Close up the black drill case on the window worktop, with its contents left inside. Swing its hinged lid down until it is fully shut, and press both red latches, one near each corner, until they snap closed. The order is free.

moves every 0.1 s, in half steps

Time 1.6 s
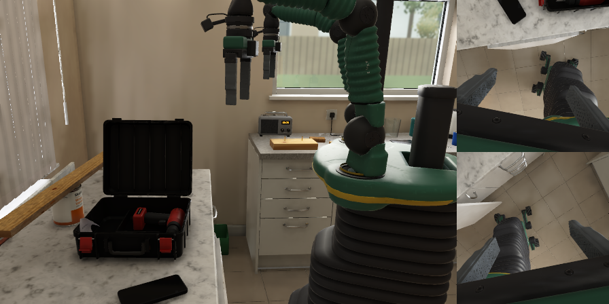C515 R544526643500600500530500596110e606479600 L508530478500600500530500596110e584477493

R504498499 L502498500
B499500496
B498501486
B495503473
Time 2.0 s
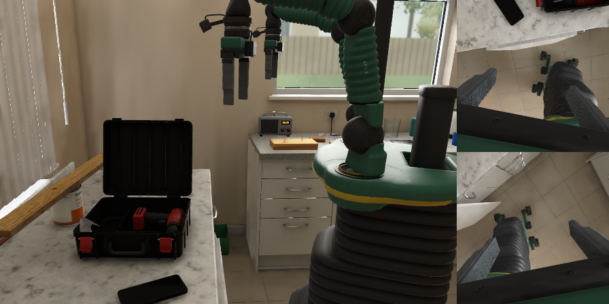C515 R548526645500600500532500595110e608479600 L507530481500600500532500595110e583477494

L506496501 B493504460
R506496499 B491505448
B490506439
B489507433
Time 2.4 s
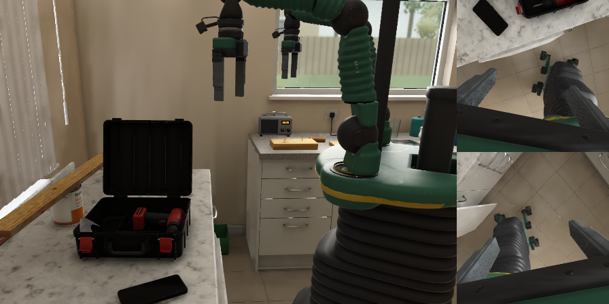C515 R571526653500600500548500588110e620479599 L503530498500600500548500588110e580477497

B488507429
B488507428
B488507430
B489506435
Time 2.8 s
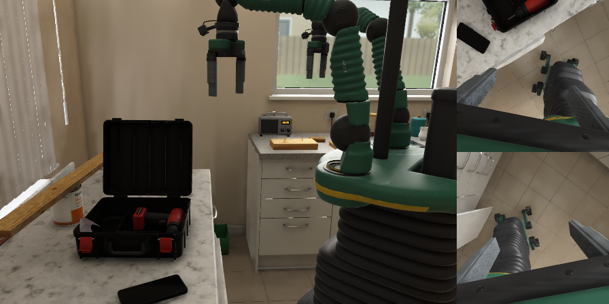C515 R601526658500600500566500575110e638479594 L501530521500600500566500575110e576477504

B490505443
B492505453
L500498498 B494504464
B496502477
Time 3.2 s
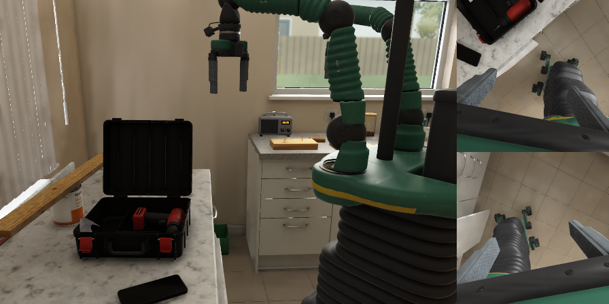C515 R620526657500600500575500566110e649479588 L502530535500600500575500566110e574477508

B498501490
B500504490
B501510477
B501517461
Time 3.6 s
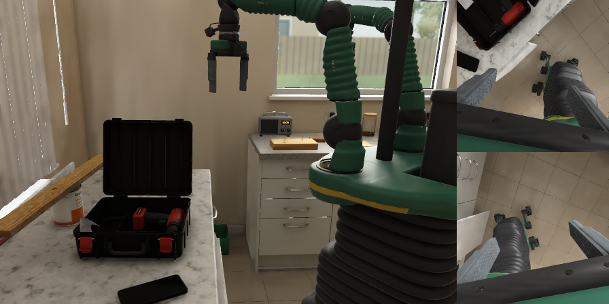C515 R626526656500600500579500561110e651479586 L501530542500600500579500561110e572477510

B501523448
B501527439
B501528435
B502528436
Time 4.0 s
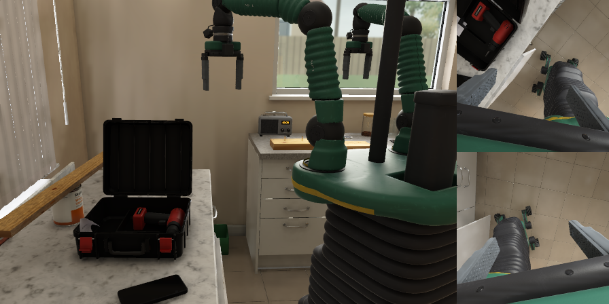C515 R640525647500600500589500545110e652479575 L496530558500600500589500545110e561477515

B502525442
B501520452
B500514465
B500507482
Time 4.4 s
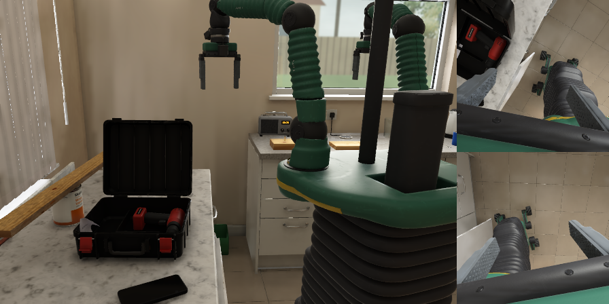C515 R648526641500600500594500533110e652479566 L494531572501600500594500533110e553477520

hold
hold
hold
hold
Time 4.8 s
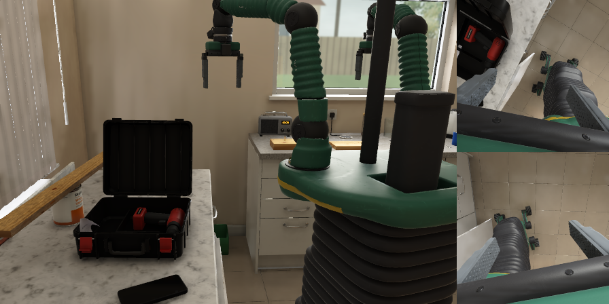C515 R651526641500600500595500533110e652479566 L496530572500600500595500533110e553477520

hold
hold
hold
hold
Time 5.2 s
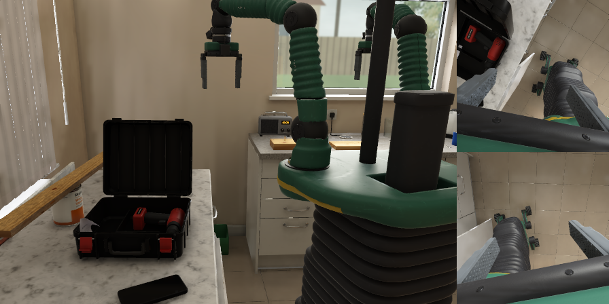C515 R650526641500600500594500533110e652479566 L495530572500600500594500533110e552477520

hold
L502498500
L492502503500492502500
L483508507501484504500
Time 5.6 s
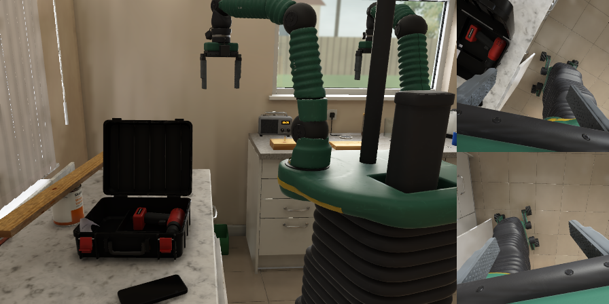C515 R650526641500600500594500533110e652479566 L494531573499600500593501536110e552477521

L472514511501476506500
L462518517501470508500
L459520520502466510500
L459520520502464510500
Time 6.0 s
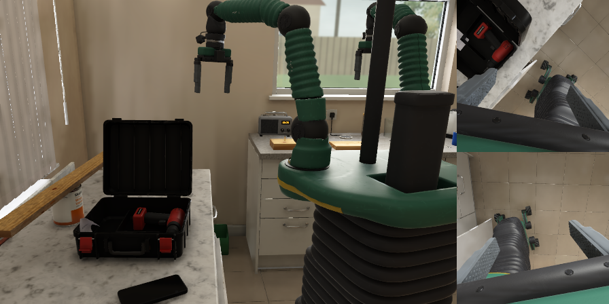C515 R650526641500600500594500533110e652479566 L486536577494600500582505557110e549478524

L458520518504466509500
L458520518504466509500
L460520517502466510500
L460520517502466510500
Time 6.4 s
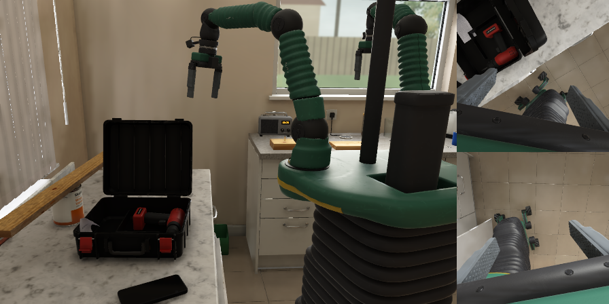C515 R650526641500600500594500533110e652479566 L477541581488599498564509576110e544480530

L459520520502466510500
L459518520502466510500
L460520517502466510500
L460520517504466509500
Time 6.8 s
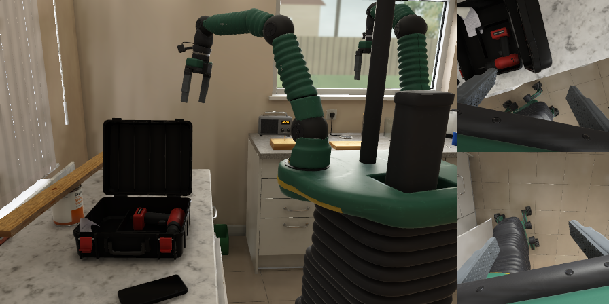C515 R650526641500600500594500533110e652479566 L468545585482598495542512590110e540484536

L460520517504466509500
L460520517502466510500
L460520517502466510500
L460518517502466510500
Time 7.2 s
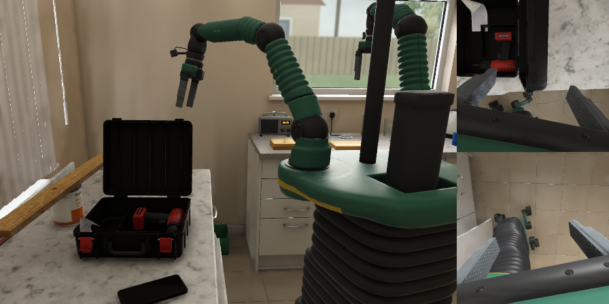C515 R650526641500600500594500533110e652479566 L459550589478597491517513598110e534489543

L466516514502470510500
L473512511501476508500
L481508507501484506500
L489504504501490504500
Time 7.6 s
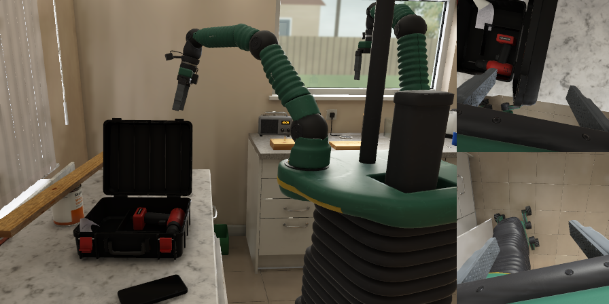C515 R650526641500600500594500533110e652479566 L453553592475596488500513599110e530494549

L496500501503494504500
L500498498
hold
hold
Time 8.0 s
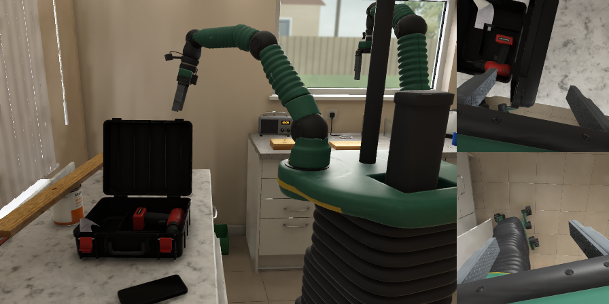C515 R650526641500600500594500533110e652479566 L453554592474596488498512599110e530494550

hold
hold
L504494497
hold
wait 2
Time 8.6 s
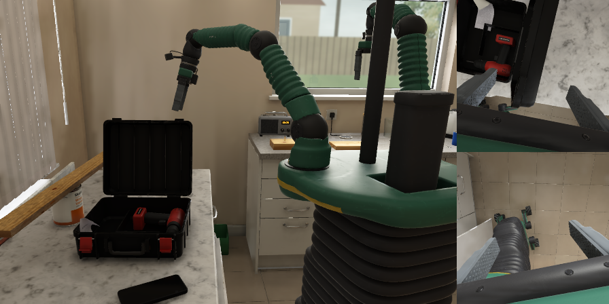C515 R650526641500600500594500533110e652479566 L453553592474596488498512599110e530494549

L503518493
L502542489
L503568491
L502582489500500500464
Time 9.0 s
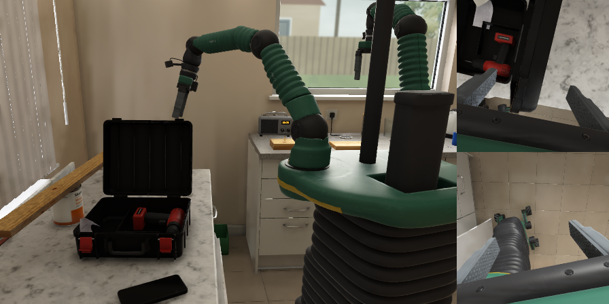C515 R650526641500600500594500533110e652479566 L453562591474596488498512599110e531493549

L503564469507500503500
L502532445515500505460
L505498424523500506470
L507480413530500507482
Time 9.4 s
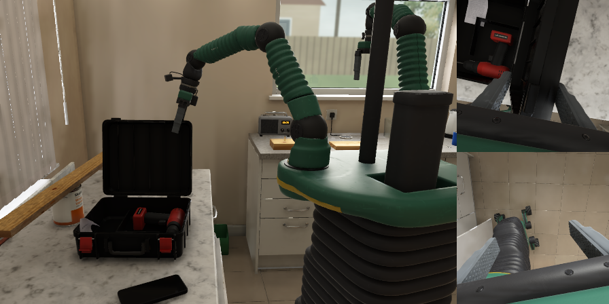C515 R650526641500600500594500533110e652479566 L453571582471596497498502600060e536486540

L505482406532500509500
L504486406532500509500
L504492406530498509500
L504498406530498509500
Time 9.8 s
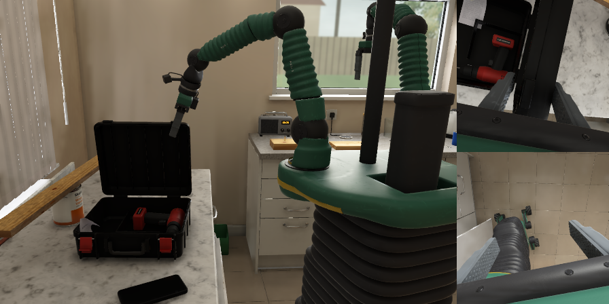C515 R650526641500600500594500533110e652479566 L453569562464591520498478598057e546478521

L505506406528498507500
L505514404528498507503
L505522406528498507500
L502530410528496507500
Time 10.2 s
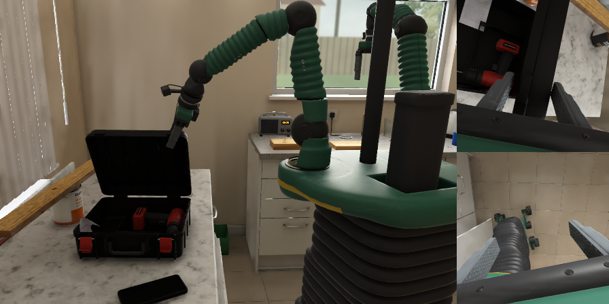C515 R650526641500600500594500533110e652479566 L454572542459583537498458591060e550477513

L501540414526496508500
L501546416526496510505
L502552422524496510500
L501558425524494510504
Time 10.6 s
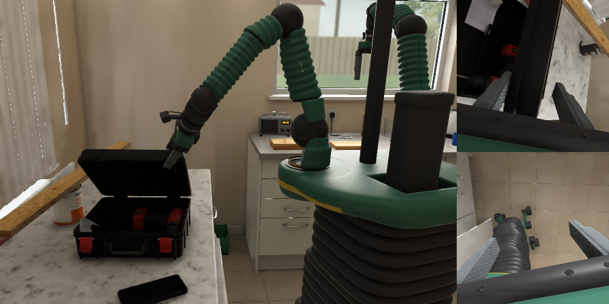C515 R650526641500600500594500533110e652479566 L455583524453572551498441581065e539480511

L502566431522494508500
L501572437519494507505
L502578445518494507500
L504580453516494507504
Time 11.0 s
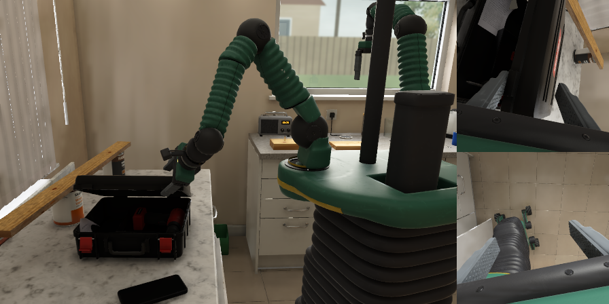C515 R650526641500600500594500533110e652479566 L454599511446560559499430571074e516491503

L506572464513494506500
L506560477509494505500
L505544485507496503500
L507528493505498503500
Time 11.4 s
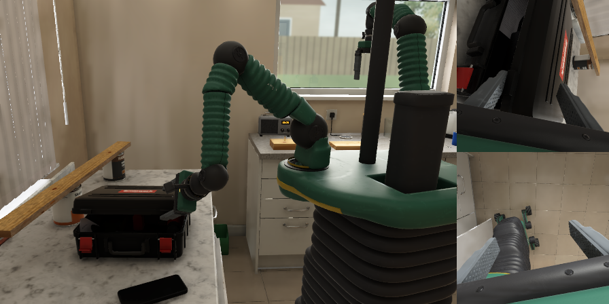C515 R649525640500600500594500533110e652479566 L454613505442553562499424565078e504505494

L506512497
hold
hold
L503512493490500500515
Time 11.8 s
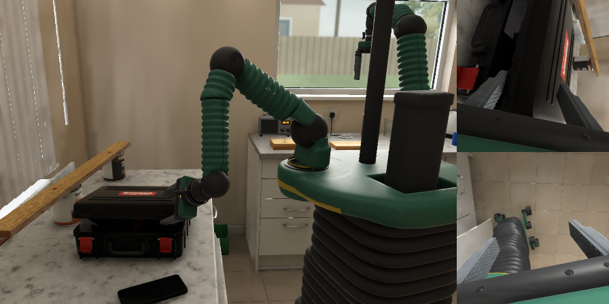C515 R650526641500600500594500533110e652479566 L455615504441552562499423564079e502507492

L500528488482500499500
L500526486
L502518489
L503510491
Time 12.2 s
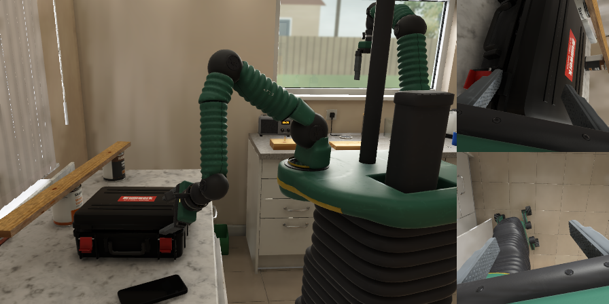C515 R650526641500600500594500533110e652479566 L454621502442557557499429570094e500510493

L503504493
L503502495
L504500497498500500500
L504500497
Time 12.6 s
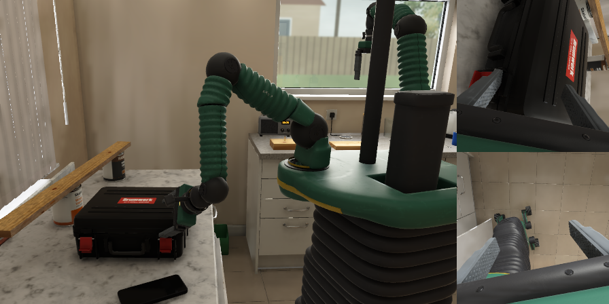C515 R650526641500600500594500533110e652479566 L454623501442558557499429570094e500511492

L503500495
hold
L503498493
L502496489
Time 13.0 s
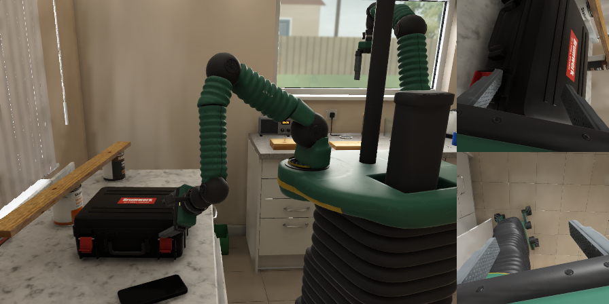C515 R650526641500600500594500533110e652479566 L454623501442558557499429571093e499512492

L503492483
L503490473
L502490467502498500504
L502496465511490496500
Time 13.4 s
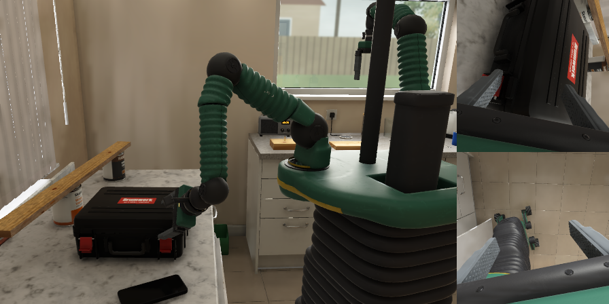C515 R650526641500600500594500533110e652479566 L454622496441558557498429570094e500511490

L500502467521482492508
L499506470525480490500
L499508472525480490503
L499508474527478489500
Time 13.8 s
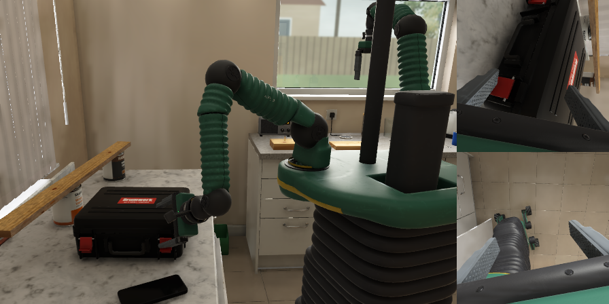C515 R650526641500600500594500533110e652479566 L454623490438552558484419556105e499517483

L499508474527478491504
L498510476525480491500
L498512480525480491500
L497512484527478489500
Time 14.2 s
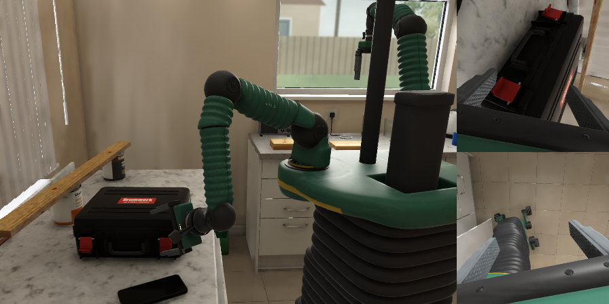C515 R650526641500600500594500533110e652479566 L453626485432546557471411536109e499523477

L497512484525478490500
L497512484525478491500
L498514486525478491500
L498516486525480490500
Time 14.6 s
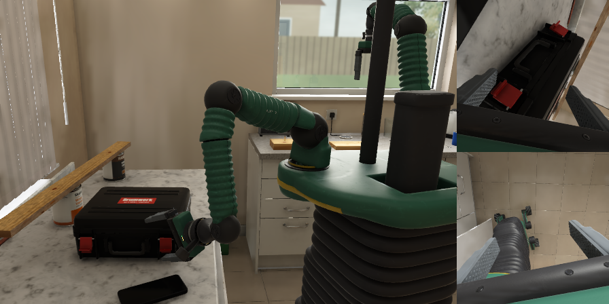C515 R650526641500600500594500533110e652479566 L452630482426540554460409513109e500529472

L500518488527480489500
L500520488527478489500
L498520490525478491500
L499516494519482493500
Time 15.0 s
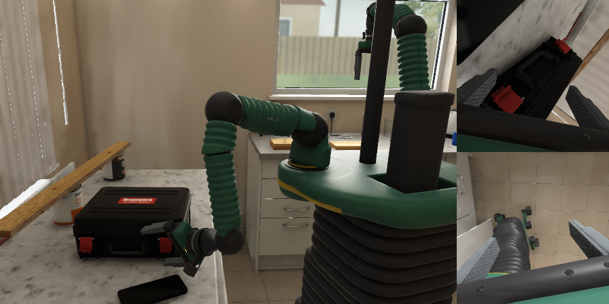C515 R650526641500600500594500533110e652479566 L451635480421536550453413489109e501535467

L501512496513488494500
L502506498508494497500
hold
hold
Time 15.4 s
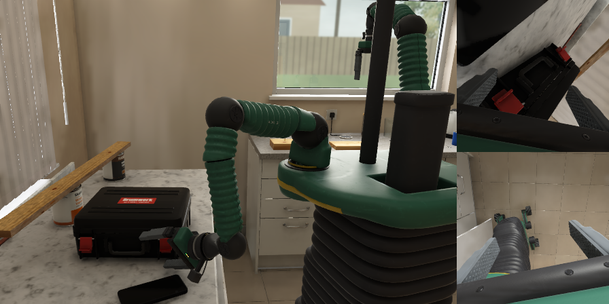C515 R650526641500600500594500533110e652479566 L451637479419535548451415480109e501537466

hold
hold
hold
L502496502
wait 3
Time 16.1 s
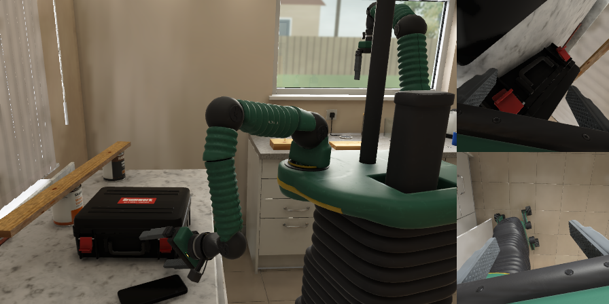C515 R650526641500600500594500533110e652479566 L451637479419535548451415480109e501537466

L504498513
L505500526
L502500536
L503498538
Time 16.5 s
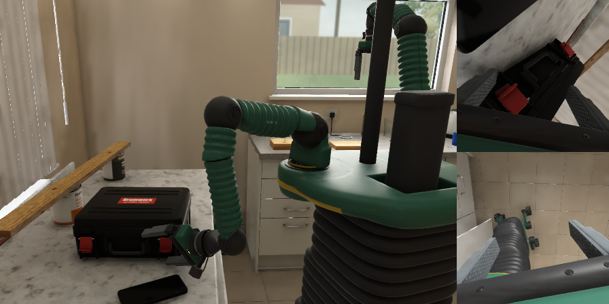C515 R650526641500600500594500533110e652479566 L451637485419535548451415480109e500537467

L503498528
L502496514
L501488506
L502482502
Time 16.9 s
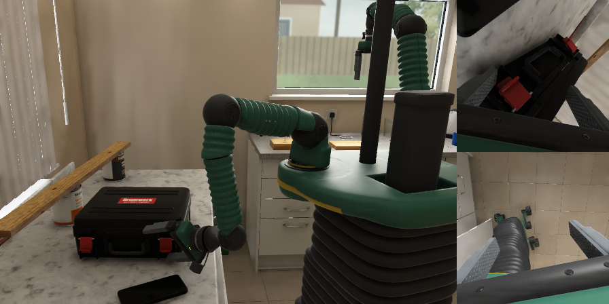C515 R650526641500600500594500533110e652479566 L451636488419535547451415481109e499536469

L502486498
L503490493
L503488483
L502484475
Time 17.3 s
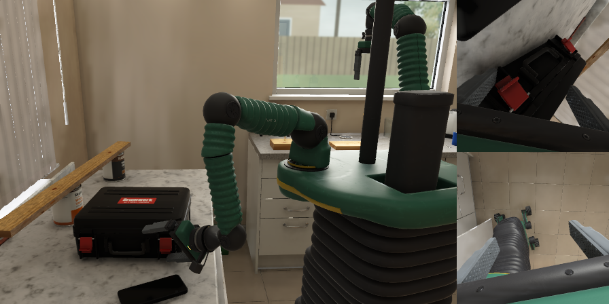C515 R649526641500600500594500533110e652479566 L451636486420536547451415481110e500534469

L501480471
L501476473
L502474475
L502478479502500500500
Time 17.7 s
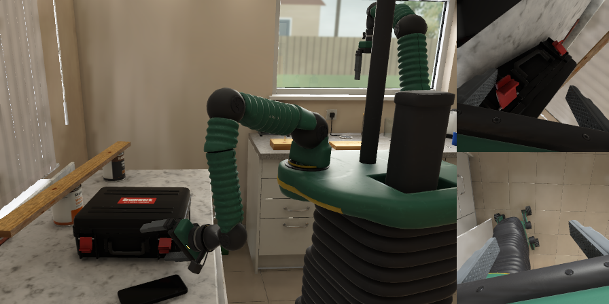C515 R650526641500600500594500533110e652479566 L451631480420535548451415481109e501532467

L502494487
L502508498
L502510514
L502504524
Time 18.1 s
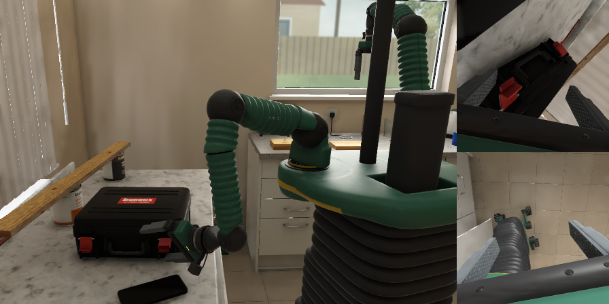C515 R650526640500600500594500533110e652479566 L451633481420535548451415480109e501533467

L501486518
L501466506
L502454498
L501450496
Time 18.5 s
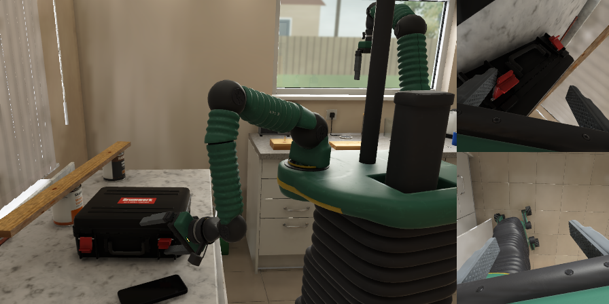C515 R650526641500600500594500533110e652479566 L451626482420536548451415480109e502527469

L499448496
L500452498
L498458502
L499466506
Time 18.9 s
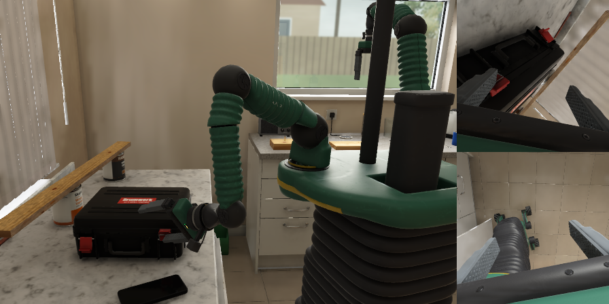C515 R650526641500600500594500533110e652479566 L450617482420536548451415480109e505519472

L499476508
L500484510
L501490508
L501494504
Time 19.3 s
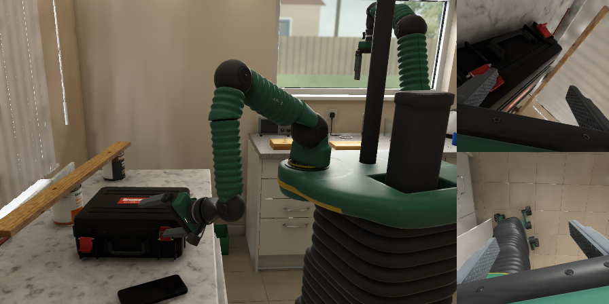C515 R650526641500600500594500533110e652479566 L450615484420535548451415480109e506515474

L494498491
L486502476
L470510467
L451516466
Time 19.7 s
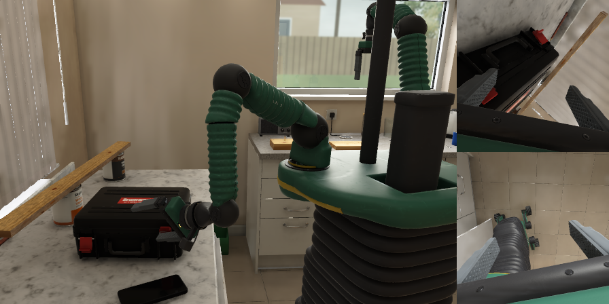C515 R650526641500600500594500533110e652479566 L445616479420535548451415480109e505518472

L430522472
L415526481
L409530490
L408530496
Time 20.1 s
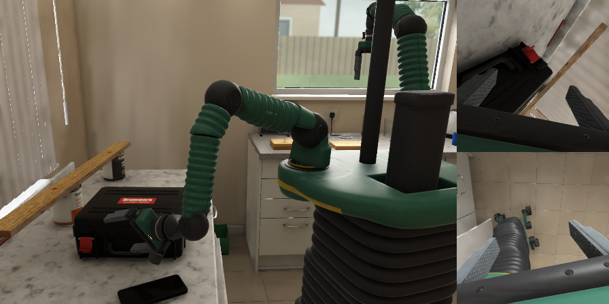C515 R650526641500600500594500533110e652479566 L426623476420535549451415480109e500528472

L409530500
L409530502
L409532504
L410532508
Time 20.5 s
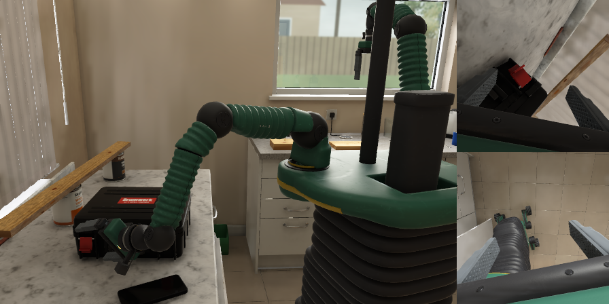C515 R650526641500600500594500533110e652479566 L406630476420535549451415480109e495541474

L422528508
L438522507
L456516506
L470510505
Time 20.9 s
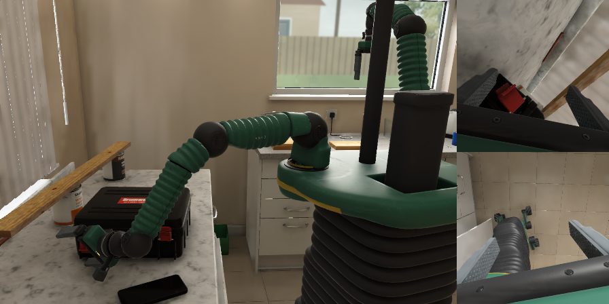C515 R650526641500600500594500533110e652479566 L393636478420535549451415480109e492554476

L486502502
L498498500
hold
hold
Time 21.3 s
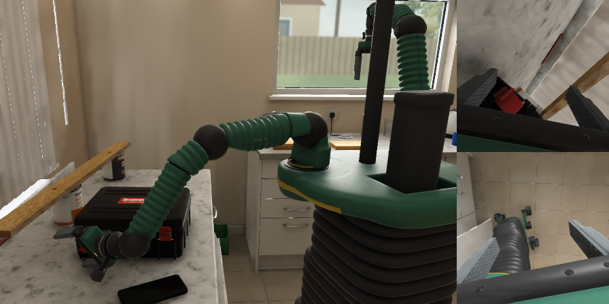C515 R650526641500600500594500533110e652479566 L392636478420535548451415480109e492556477

L500500512
L501504526
L502502532
L502498532e491490520
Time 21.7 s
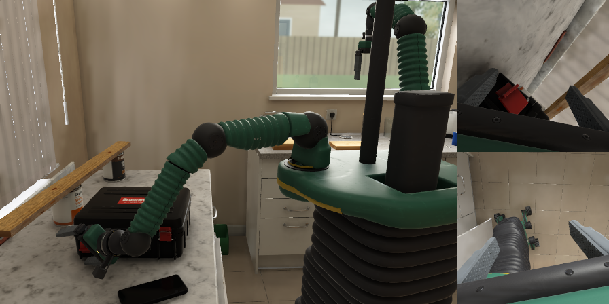C515 R650526641500600500594500533110e652479566 L392637483420535548451415480109e491555478

L502496522
L502494514
L503486504
L504482499
